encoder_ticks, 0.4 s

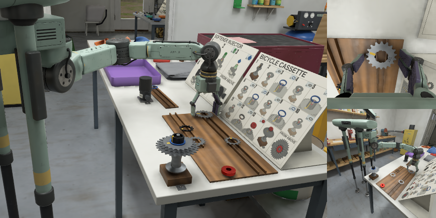R joints -23 91 85 85 -90 -95 56, 770 -192 826, 0 0 -100, 88 -47 0, 88. Torso joints 617. Base. Camera -237 -908 1322, 68 63 -37, 70 -72 5
1786,3079,3019,3017,1023,971,2686,88,617,0,0,2048

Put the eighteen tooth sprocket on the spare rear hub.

1786,3079,3019,3017,1023,970,2686,67,617,0,0,2048
